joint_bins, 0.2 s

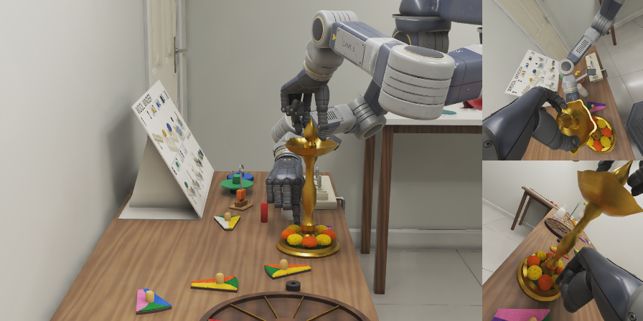R joints 70 45 -101 101 88 -51 -50, 395 -57 827, 1 34 -94, 31 89 33, 0, tips 21 44 81, 19 40 122, 6 43 74, -10 40 66, -22 39 60. L joints 32 92 -78 110 94 -63 3, 377 -22 1029, 0 -1 -100, -24 97 -1, 56, tips 20 -4 125, 24 -75 126, 6 -75 126, -10 -40 66, -21 -39 60. Torso joints 557. Base. Camera 717 1359 1330, -14 -96 -25, -99 14 0

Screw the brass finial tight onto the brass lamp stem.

128 127 127 126 128 128 126 0 128 128 128 127 128 128 128 128 128 128 128 128 128 128 128 128 128 128 128 128 128 127 110 127 126 127 128 128 128 128 128 128 128 128 128 128 128 128 128 128 128 128
